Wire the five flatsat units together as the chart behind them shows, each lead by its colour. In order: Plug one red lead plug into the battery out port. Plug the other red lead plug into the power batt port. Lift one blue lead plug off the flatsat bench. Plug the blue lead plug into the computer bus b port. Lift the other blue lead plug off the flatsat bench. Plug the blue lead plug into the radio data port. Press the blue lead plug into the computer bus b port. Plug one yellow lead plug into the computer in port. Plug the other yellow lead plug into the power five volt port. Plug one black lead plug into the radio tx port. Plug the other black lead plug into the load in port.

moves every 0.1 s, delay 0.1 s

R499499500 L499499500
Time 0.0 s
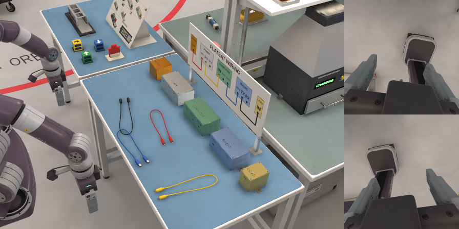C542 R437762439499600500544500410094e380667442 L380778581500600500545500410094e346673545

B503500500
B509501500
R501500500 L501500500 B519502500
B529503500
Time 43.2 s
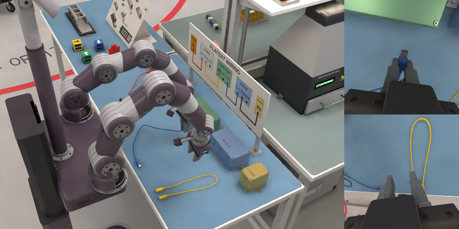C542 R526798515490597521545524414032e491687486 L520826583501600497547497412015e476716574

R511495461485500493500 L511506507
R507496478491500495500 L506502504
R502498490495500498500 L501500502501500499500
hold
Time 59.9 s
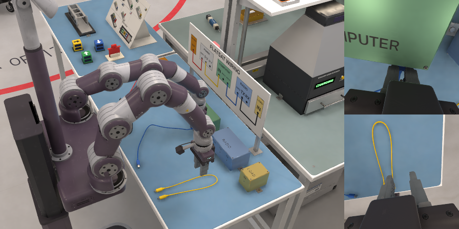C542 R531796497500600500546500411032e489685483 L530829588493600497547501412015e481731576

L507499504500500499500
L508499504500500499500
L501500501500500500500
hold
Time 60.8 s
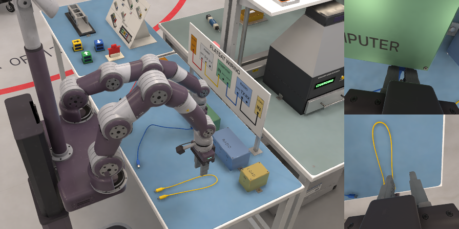C542 R531796497500600500546500411032e490685483 L530829588491600496547501412015e481731576

L506501504
L507501504
hold
L508502505
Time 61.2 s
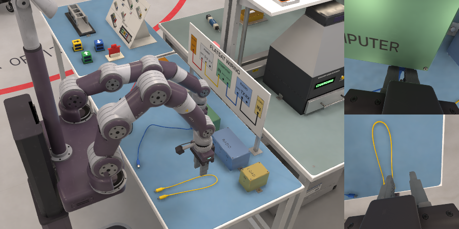C542 R531796497500600500546500411032e489685483 L530829588490599495547501412015e482733576

L509502505
hold
L509502506
hold
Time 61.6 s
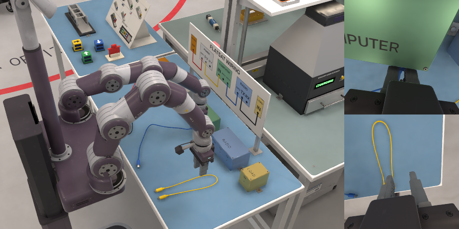C542 R530796497500600500546500411032e489685483 L530829588489599495547501412015e482734576

hold
hold
L503502502500500499500
L504502502501500498500
L501502501
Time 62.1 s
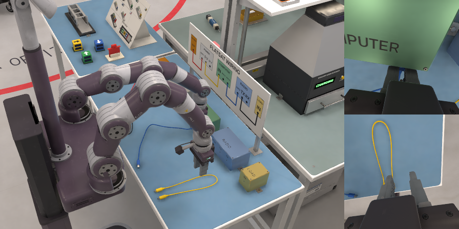C542 R531796497500600500546500411032e489685483 L530829588489599495547501412015e482734577

L497502499501500498500
L494502497
L492502496
L491501496
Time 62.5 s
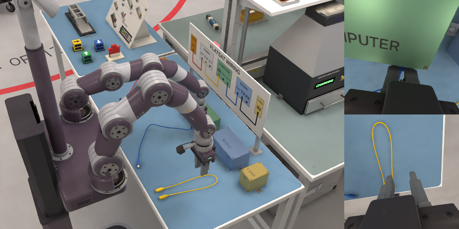C542 R532796498500600500546500411032e490685483 L530829588493600497547501412015e481729576

hold
hold
hold
L500500500500500499500
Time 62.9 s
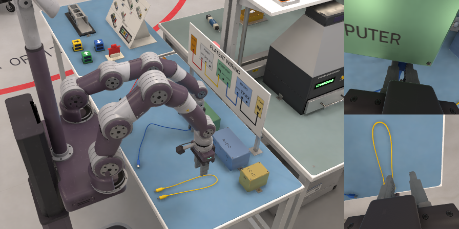C542 R531796497500600500546500411032e489685483 L528830587492600496547501412015e481729576

L501500501502500495500
L502500503504501492500
L503500503503501494500
L505499504501500497500
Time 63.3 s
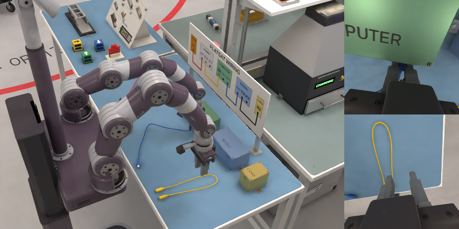C542 R531796497500600500546500411032e489685483 L529830588497600499547500412015e480726575

L507499504
L508500505
L510500506
L512500508
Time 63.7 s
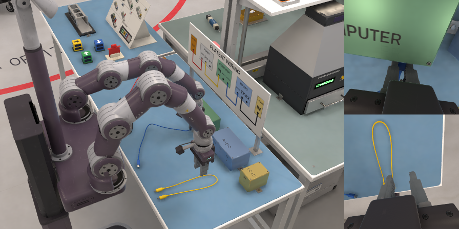C542 R531796497500600500546500411032e489685483 L529830588498600499547500412015e480727575

L514500509
L501501502500500500500
hold
L501503501
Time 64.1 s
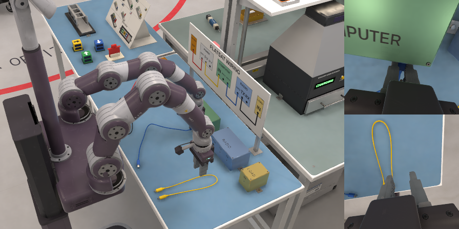C542 R530796497500600500546500411032e489685483 L529830588497600498547500412015e480728576

hold
hold
hold
hold
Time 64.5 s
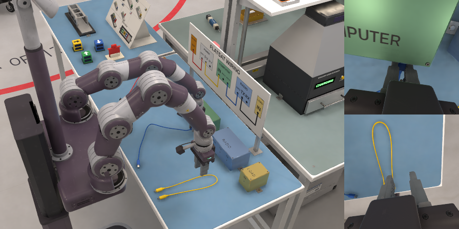C542 R531796497500600500546500411032e490685483 L529830588497600499547500412015e480727575

L501503502
L501502501
L501500501
L501499501
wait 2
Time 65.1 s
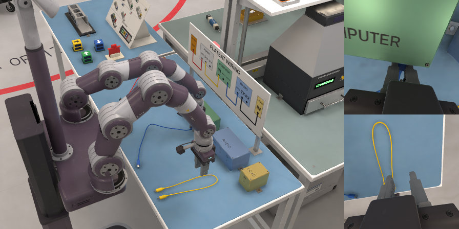C542 R531796498500600500546500411032e489685483 L529829588497600498547500412015e480727575

L501499501
L502498501
L503498502
L504499502
